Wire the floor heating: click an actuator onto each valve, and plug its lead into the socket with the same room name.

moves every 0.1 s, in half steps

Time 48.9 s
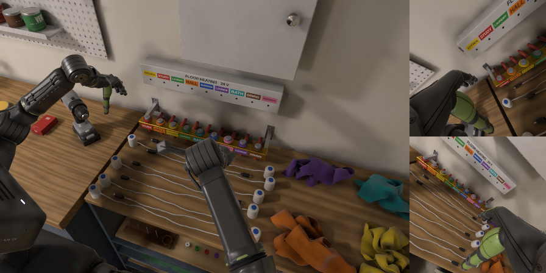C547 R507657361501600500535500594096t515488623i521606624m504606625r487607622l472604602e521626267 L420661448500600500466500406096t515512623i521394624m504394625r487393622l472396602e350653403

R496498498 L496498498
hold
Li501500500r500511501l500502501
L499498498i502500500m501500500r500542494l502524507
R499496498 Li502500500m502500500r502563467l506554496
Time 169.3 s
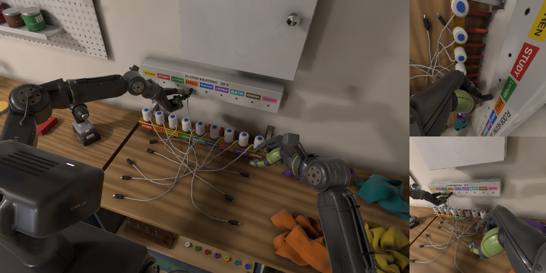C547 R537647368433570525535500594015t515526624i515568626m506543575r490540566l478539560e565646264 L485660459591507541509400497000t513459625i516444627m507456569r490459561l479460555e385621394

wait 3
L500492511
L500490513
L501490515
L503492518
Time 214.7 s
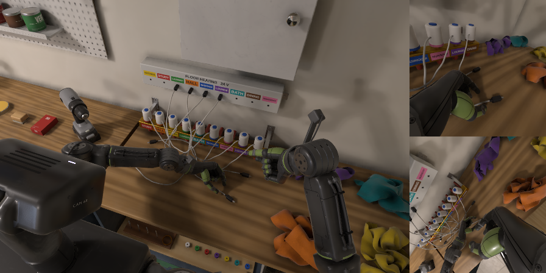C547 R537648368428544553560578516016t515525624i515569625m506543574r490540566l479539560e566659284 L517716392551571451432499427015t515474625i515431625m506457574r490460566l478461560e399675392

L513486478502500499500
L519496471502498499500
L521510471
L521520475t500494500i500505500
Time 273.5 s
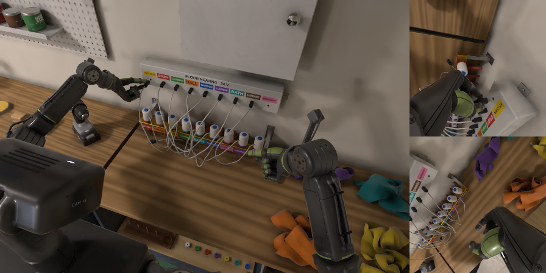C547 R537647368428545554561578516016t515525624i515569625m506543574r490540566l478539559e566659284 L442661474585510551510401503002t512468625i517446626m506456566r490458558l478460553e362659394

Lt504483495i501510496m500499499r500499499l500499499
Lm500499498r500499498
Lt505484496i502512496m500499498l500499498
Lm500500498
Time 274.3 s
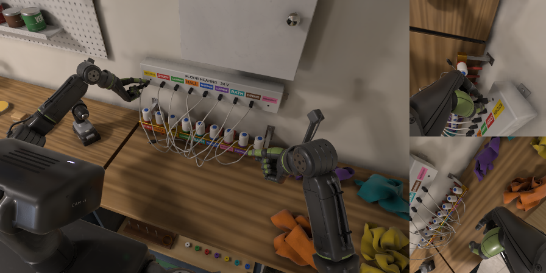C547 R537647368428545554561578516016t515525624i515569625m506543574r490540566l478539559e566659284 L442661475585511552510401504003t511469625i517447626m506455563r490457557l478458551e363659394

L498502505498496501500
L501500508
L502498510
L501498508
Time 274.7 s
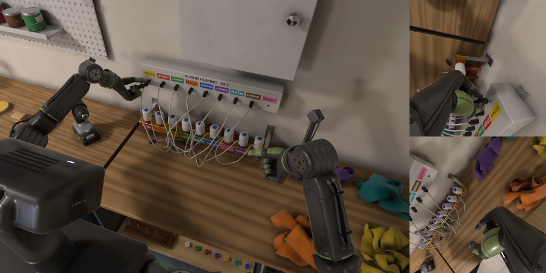C547 R537647368428545554561578516016t515525624i515569625m506543574r490540566l478539559e566659284 L442662477584511553510401504003t511469625i517447626m506455563r490457557l478458551e364659395

L500500504
Lt505483495i501512495r500499499
L499498503t506480495i502515495
L497494503t506478494i503517494
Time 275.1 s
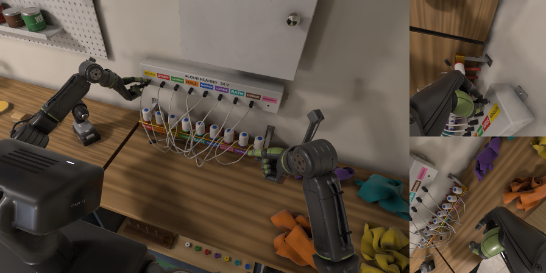C547 R537647368428545554561578516016t515525624i515569625m506543574r490540566l478539559e566659284 L442662477584511553510401504002t510468625i518448626m506455563r490457556l478458551e365658395

L501494502t506476493i503518493
L506494500t507476492i499520491
L507494502t509475491i496521490
Li502524489
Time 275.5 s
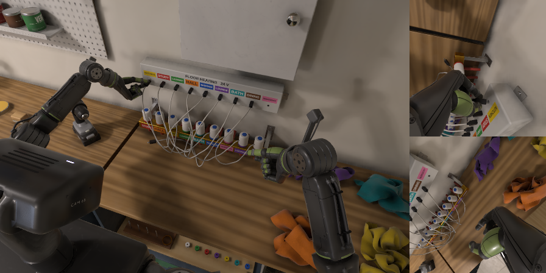C547 R537647368428545554561578516016t515525624i515569625m506543574r490540566l478539559e566659285 L442662478584512553511401505000t505465624i517447626m506455563r490457556l478458551e366658395

L504494500i504524489
hold
hold
hold
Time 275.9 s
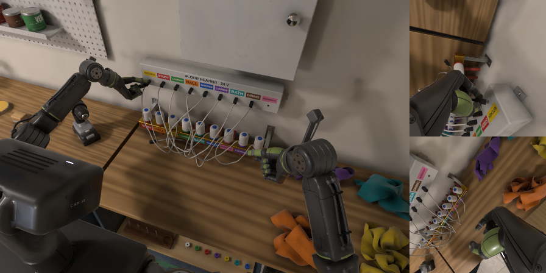C547 R537647368428545554561578516016t515525624i515569625m506543574r490540566l478539559e566659285 L442662478584512553511401505000t505465624i517447626m506455563r490457556l478458551e366658395

hold
L502496499
L499498498
L499498498
L499498498
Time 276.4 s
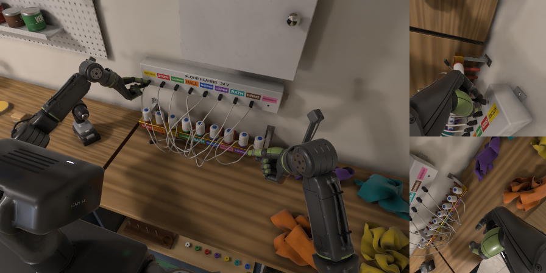C547 R537647368428545554561578516016t515525624i515569625m506543574r490540566l478539559e566659284 L442662478584511553511401505000t505465624i517447626m506455563r490457556l478458551e366658395

hold
L500498500
hold
hold
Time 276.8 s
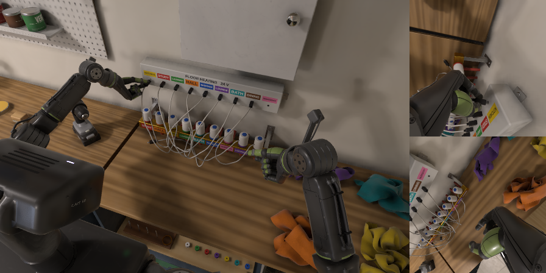C547 R537647368428545554561578516016t515525624i515569625m506543574r490540566l478539559e566659284 L442662478584511553510401504000t505465624i517447626m506455563r490457556l478458551e366658395

hold
hold
L498498494
L495498491498498501500
L497496491493492503500t512477493i504521491
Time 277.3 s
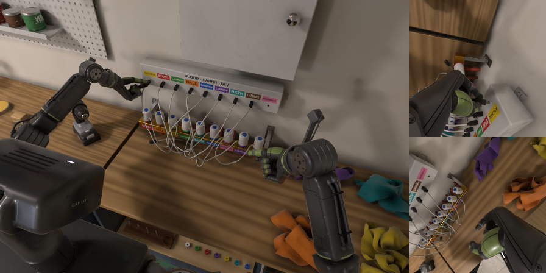C547 R537647368428545554561578516016t515525624i515569625m506543574r490540566l478539559e566659284 L442662478584512553511401505000t505465624i517447626m506455563r490457556l478458551e365659395

L499490492485484506500t511483496i502515494
L505488490483482506500t511485497i502513495e540500511
L506486493486484507500e569532506
L502494495487488505500t511482496i503516494e578544503
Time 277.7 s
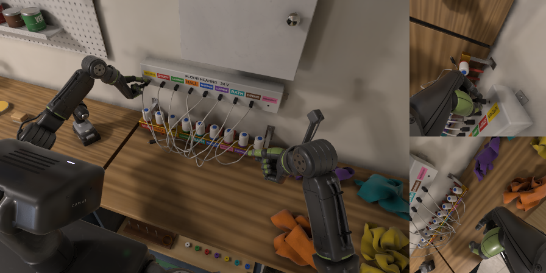C547 R537647368428545554561578516016t515525624i515569625m506543574r490540566l478539559e566659284 L443660477576521561514402517001t507467625i516446626m506455563r490457556l478458551e373660396

L499500496492492501500t509480494i503518493
Lt509477493i504520492
Lt508483495i502516494
Lt508484496i502515495
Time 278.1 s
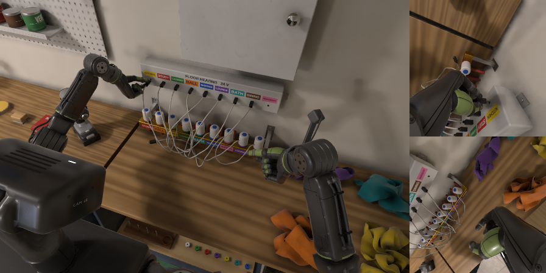C547 R537647368428544554561578516016t515525624i515569625m506543574r490540566l478539559e566659284 L443661476574524563514403521001t508466625i516446626m506455563r490457556l478458551e378663396

Li503515495
hold
hold
hold
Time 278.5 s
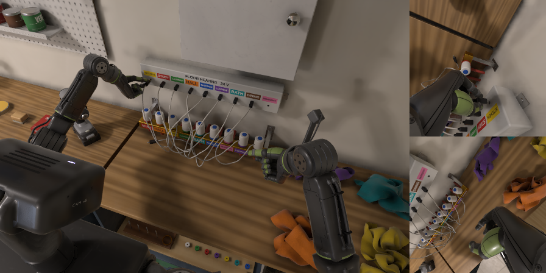C547 R537647368428544554561578516016t515525624i515569625m506543574r490540566l478539559e566659284 L442661476574524563514403521001t508466625i518446626m506455563r490457556l478458551e378663396

hold
hold
hold
hold
L499496498
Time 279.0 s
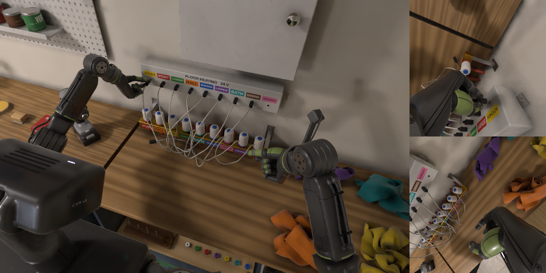C547 R537647368428544554561578516016t515525624i515569625m506543574r490540566l478539559e566659284 L443661476574524563514403521001t508466625i518446626m506455563r490457556l478458551e378663396

hold
L499496496
L499498498
L498498501
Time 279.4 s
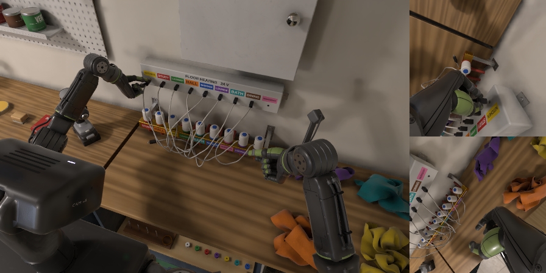C547 R537647368428544554561578516016t515525624i515569625m506543574r490540566l478539559e566659284 L443661476574524563514403521001t508466625i518446626m506455563r490457556l478458551e378663396

L500498504
L500498506
L500498506
Lt508482495i501516494
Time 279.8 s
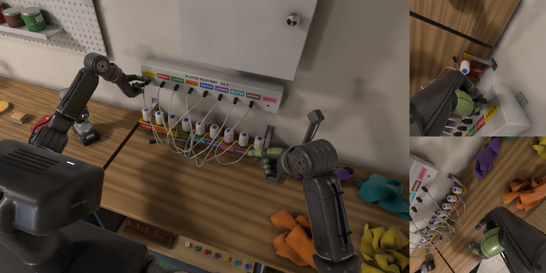C547 R537647368428544554561578516016t515525624i515569625m506543574r490540566l478539559e566659285 L443660477574524562514403521000t508466625i518446626m506455563r490457556l478458551e379662397

L500500504t508480494i501518493
Lt508478493i502520492
Lt509476493i504522491
Lt510474492i505524490
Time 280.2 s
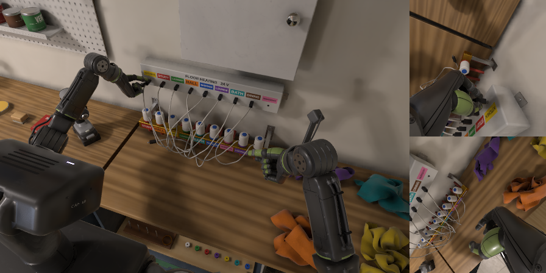C547 R537647368428545554561578516016t515525624i515569625m506543574r490540566l478539559e566659285 L443660477574524562514403521000t507465625i517446626m506455563r490457556l478458551e379662397

Lt510474491i504525489
hold
hold
L503498503
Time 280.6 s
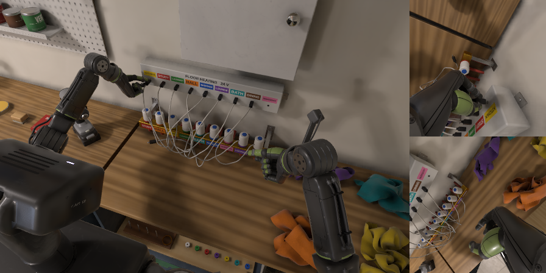C547 R537647368428544554561578516016t515525624i515569625m506543574r490540566l478539559e566659285 L443661478574524562514403521000t506465625i516446626m506455563r490457556l478458551e379662397

L503498507
L503498509
L506498511
hold
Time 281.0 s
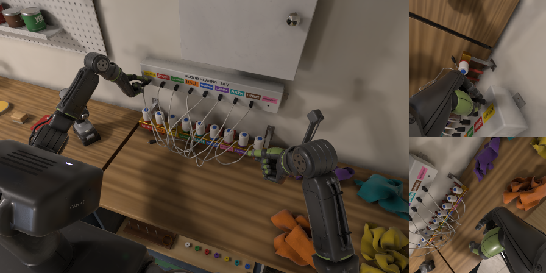C547 R537647368428545554561578516016t515525624i515569625m506543574r490540566l478539559e566659285 L443661479574525562514403522000t504464624i516447626m506455563r490457556l478458551e380661397

hold
hold
R500498500 L503496503t513478493i504522491m500500501r500501501l500500501
L500498500t512486496i502512495m500501505r500503503
L500498500t511503500i499493499m500499507r500501505l501501504
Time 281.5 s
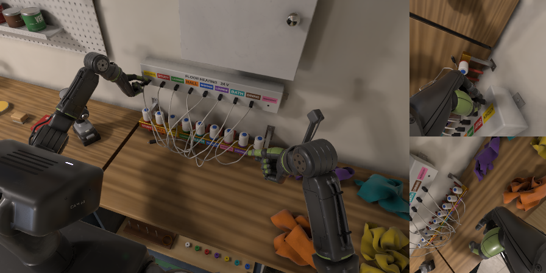C547 R537647368428545554561578516016t515525624i515569625m506543574r490540566l478539559e566659285 L442661479574524562514403521000t504464624i516446626m506456565r490458557l478458552e380661397

L499498498t511508500i498488499m500501509r500501505l501502505
Lt512508501i499488499m500502505r500501505
Lt507506500i499491499m500501504r500501504
L496498495504504499500t501502500i500497500r499500504l500500502
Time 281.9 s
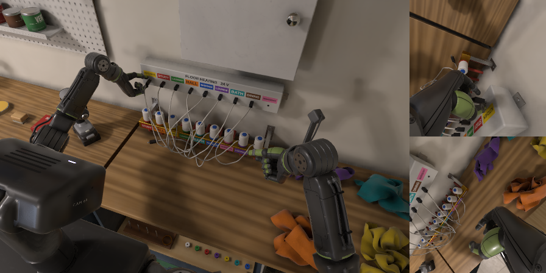C547 R537647368428544554561578516016t515525624i515569625m506543574r490540566l478539559e566659285 L443661479574524562514403521012t517472624i515434625m506457573r490460564l478460556e380662397

L495498491507510497500i500500501r500500503
L493500488513518495500t498499500l500500502
L491502488519524493500i500502500
L493502488521528492500
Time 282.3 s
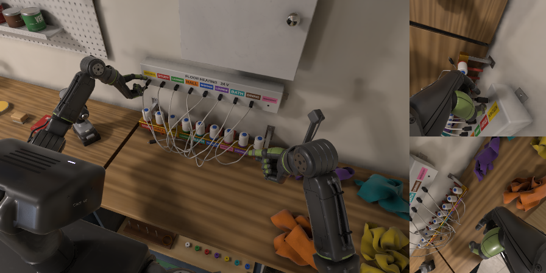C547 R537647368428544554561578516016t515525624i515569625m506543574r490540566l478539559e566659284 L442661477581518557513402512013t516472624i515433626m506457574r490460566l478460558e375666395

L493502486519528493500
L495500487514522493500l501501501
L497498493509514495500
L498498494506506498500
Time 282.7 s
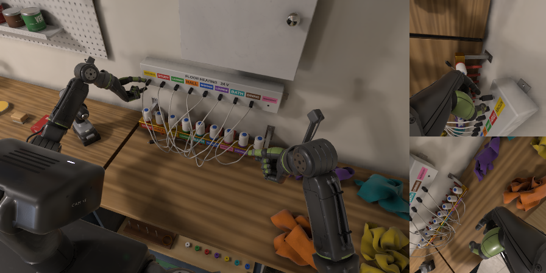C547 R537647368428545554561578516016t515525624i515569625m506543574r490540566l478539559e566659285 L442661474591507542508400497012t515472624i515435625m506457574r490460566l479461560e372670394

L497500497502502499500
hold
hold
L501498497t499495500i500505500
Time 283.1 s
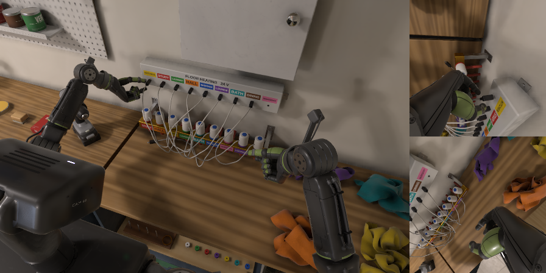C547 R537647368428544554561578516016t515525624i515569625m506543574r490540566l478539559e566659285 L442661474591506541508400497011t515472624i515435625m506457574r490460567l479461560e372671393

hold
Li500505500
L499498498t500496500i500505500
Lt501496500i501505500
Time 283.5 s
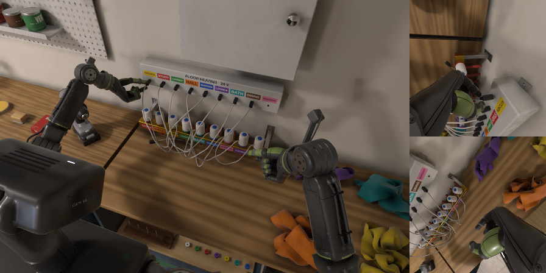C547 R537647368428544554561578516016t515525624i515569625m506543574r490540566l478539559e566659285 L442661474591506541508400497002t515466624i516441626m506457574r490460567l479461560e372671393

L498498501t501496500i501506500
L498494501t500496500
L498490501t500496500i500500499
L499492503t500495500i500499499
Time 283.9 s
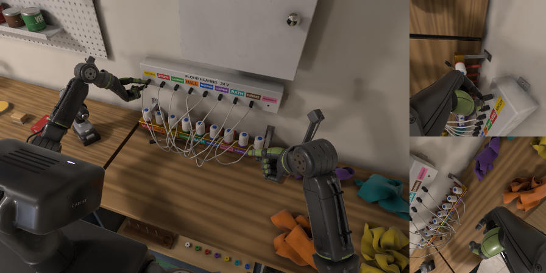C547 R537647368428544554561578516016t515525624i515569625m506543574r490540566l478539559e566659285 L442660474591506541508400497000t515462625i516443626m506457574r490460567l479461560e372670394

L502496506t500498500i500501500
L504498511t501495498i501509498m500500499r500500499l500500499
L504498516t502494498i502512497m500500497r500500497l500500498
L505498519t503492498l500500497
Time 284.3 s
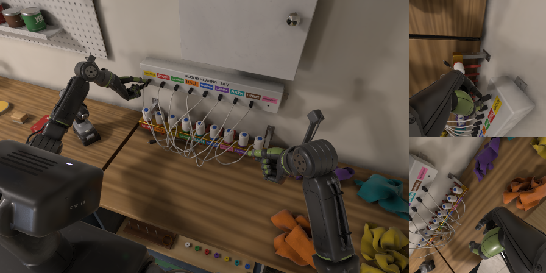C547 R537647368428544554561578516016t515525624i515569625m506543574r490540566l478539559e566659285 L443660476591506541508400497000t510463625i516444626m506456572r490460565l479461558e374669394

L506500517t505490497i502512496m500500497r500500497
L505500513t507488496i502512496m500500497r500500497l501499498
Lt508486496i502512496m500500497l501499498
Lt508485496i502513495m500500497r500500497l500499498
Lt508484496i502514495m500500497l500500498
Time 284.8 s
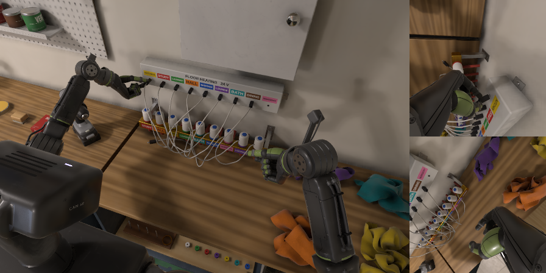C547 R537647368428544554561578517016t515525624i515569625m506543574r490540566l478539559e566659285 L443659476591506541508400497000t508464624i516446626m506456568r491460561l479460555e375667395

Lt508484495l500500498
L502500506t508488497i502509497m500500501r499500500l501500500
L500498500t508496499i501501499m500500505r500500502l500501502
L499496498t507506500i499491499r499499505l500501506
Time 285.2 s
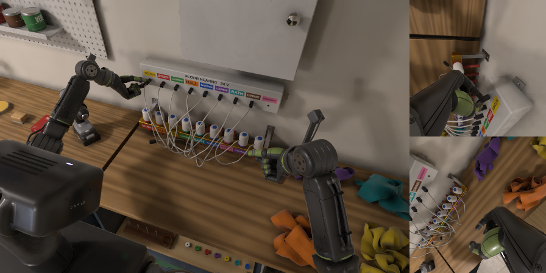C547 R537647368428544554561578516016t515525624i515569625m506543574r490540566l478539559e566659285 L443659476591506541508400497000t509465624i517444626m506456570r490460561l479461555e375668395

L499498498t507507500i499490499m500500506r500499504
L498498494t507507500i498490499m500500502r500499503
L496496489t507505500i499496500m500500502r500500502
L497496486t503502500
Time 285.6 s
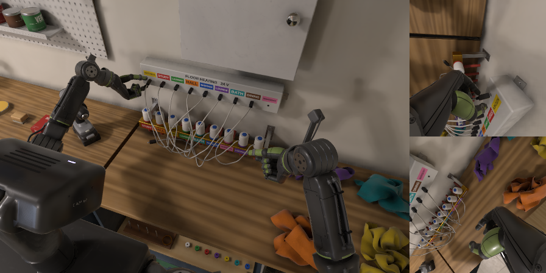C547 R537647368428545554561578516016t515525624i515569625m506543574r490540566l478539559e566659285 L443659475591506541508400497012t517472624i515435625m507456574r490459565l479461560e374669394

L497496486t499499500i500501501r500501501
L497498491
hold
hold
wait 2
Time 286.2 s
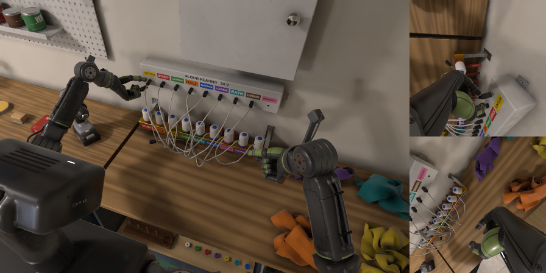C547 R537647368428545554561578516016t515525624i515569625m506543574r490540566l478539559e566659285 L443659474591506541508400497010t515471624i515436626m507456574r490460566l479461560e373670394

L500504496498500501500
L504508492t500496500i501505500
L502506495
Li501506500
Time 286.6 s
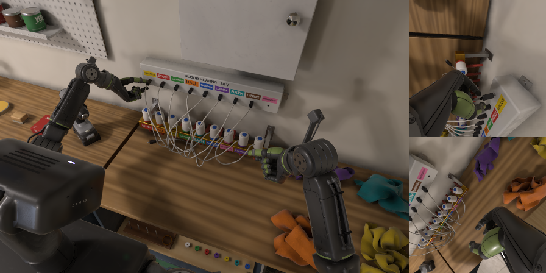C547 R537647368428544554561578516016t515525624i515569625m506543574r490540566l478539559e566659285 L443661473591507541509400498005t515468624i516439626m507456574r490460566l479461560e373670394

Lt500497500i500506500
L499498498t500497500i500505500
Lt500497501i501506500
Lt500496500i501506499
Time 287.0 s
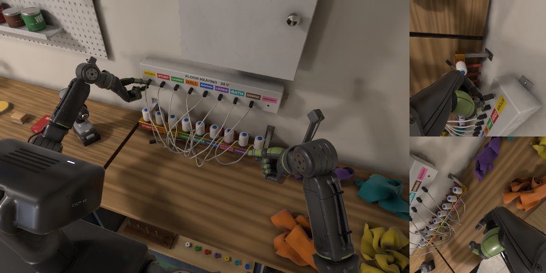C547 R537647368428545554561578516016t515525624i515569625m506543574r490540566l478539559e566659285 L444661473591507541509400498000t515465624i516444626m507456574r490460566l479461560e373670394

Lt499496500i500502499
Lt500498499i500503499
Lt500493498i501508498m500500499r500500499l500500499
Lt501488496i502514495m500500497r500500497l500500498
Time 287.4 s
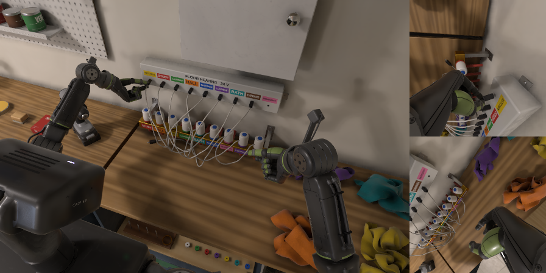C547 R537647368428545554561578516016t515525624i515569625m506543574r490540566l478539559e566659285 L444661473591507541509400498000t515463624i516446626m507456574r490460566l479461559e373670394

Li502514495l501500497
Lt501492498i502509497m500500497r500500497
Lm500500497r500500497l501499497
Lt500493498i501508498m500500497r500500497
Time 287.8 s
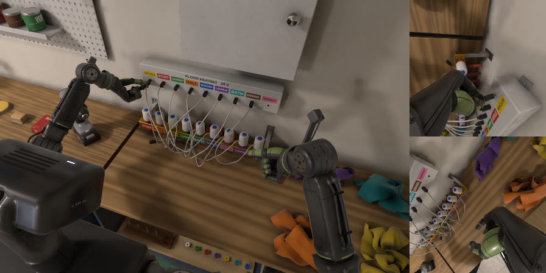C547 R537647368428544554561578516016t515525624i515569625m506543574r490540566l478539559e566659285 L443661473591507541509400498000t515463625i517448626m507456569r490460562l479461555e373670394

Lt500492498i501509497m500500497r500500497l500499498
L498498501t500493498m500500497r500499498l500499498
L496496501t500492497
L494496502t501490497i502509497m500499498r500499499l500499499
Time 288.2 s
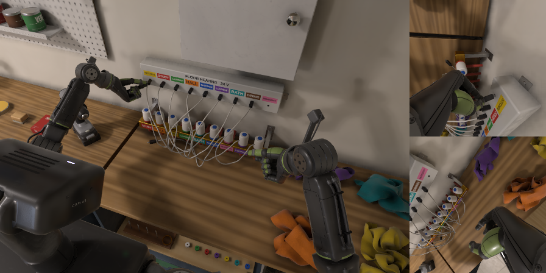C547 R537647368428545554561578516016t515525624i515569625m506543574r490540566l478539559e566659285 L443661473591507541509400498000t515461624i517452624m507456566r490459559l479460553e373670394

L495496504t501491498r499499499
L496498506
L498498507m500500501l500500501
L501498508t501491497i501508497m500501502r500500501
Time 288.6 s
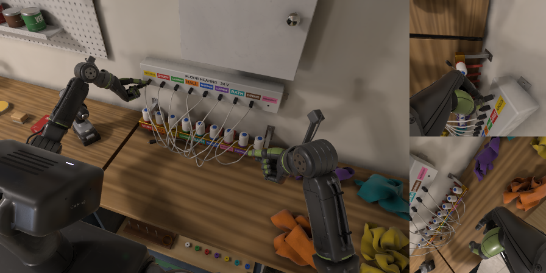C547 R537647368428544554561578516016t515525624i515569625m506543574r490540566l478539559e566659285 L442660474591507541509400498000t514461625i518452625m507455566r490458559l478459553e373670394

Lt501490497
L503500507r500500501l501501501
Lm500500501
hold
L502498506i501508497
L501498502t502494498i500503499m500500502r500500502l500500501
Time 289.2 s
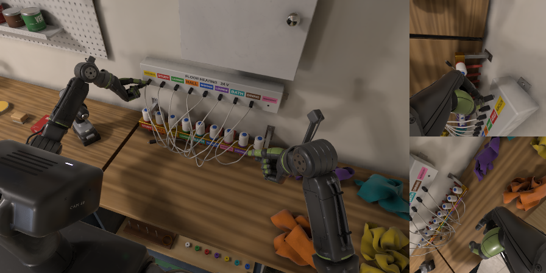C547 R537647368428544554561578516016t515525624i515569625m506543574r490540566l478539559e566659285 L442661474591507541509400498000t514461625i518452625m507456568r490459560l479460554e373670394

L499498498t501498499i499498500m500500505r500500503l500501503
L499498496t501512500i497480502m500500506r500499504l500501504
Lt501513500i497476501r500500502l500501504
Li498478498r500500502l500500502
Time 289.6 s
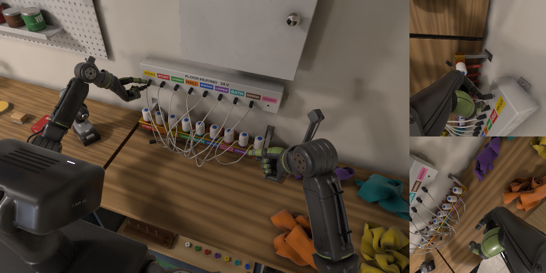C547 R537647368428545554561578516016t515525624i515569625m506543574r490540566l478539559e566659285 L442660474591507541508400498008t515470625i515437627m507456574r490458564l478461558e373670394

Li500490497
Li500500499r500501501
Li500504501r500501501
Ll501500500
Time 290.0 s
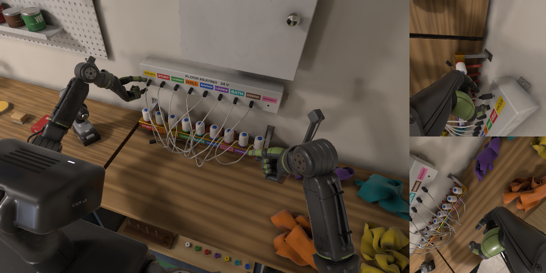C547 R537647368428544554561578516016t515525624i515569625m506543574r490540566l478539559e566659284 L442660474591507541509400498017t515475625i515429625m507456574r490459565l478461559e373670394

hold
hold
L497498499
L499498503
L502498506
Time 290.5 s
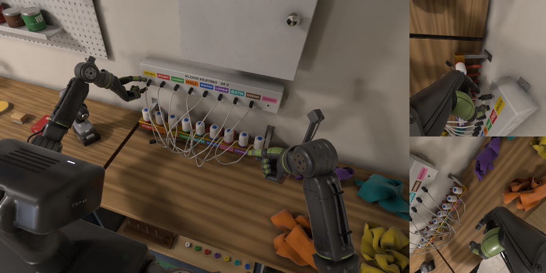C547 R537647368428545554561578516016t515525624i515569625m506543574r490540566l478539559e566659285 L442661474591507541509400498016t515475625i515431625m507456574r490460566l479461559e373670394

L505500509
L506500511
L505500509
L504498505
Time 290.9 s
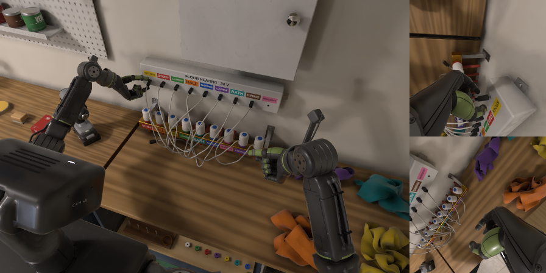C547 R537647368428544554561578516016t515525624i515569625m506543574r490540566l478539559e566659285 L444661477591507541509400498016t515475625i515431625m507456574r490460566l479461559e375668395

L501498502
hold
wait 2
Lt500495500i500505500
L499500496
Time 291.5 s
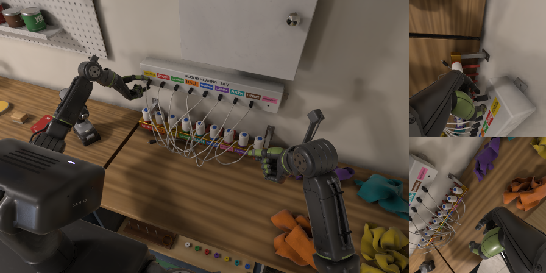C547 R537647368428544554561578516016t515525624i515569625m506543574r490540566l478539559e566659285 L444661477591507541509400498013t515473625i515434625m507456574r490460566l479461559e376668395

Lt500495500i500505500
L497498499t500495500i501505500
Lt500495500i501505500
Lt500495500i501505500
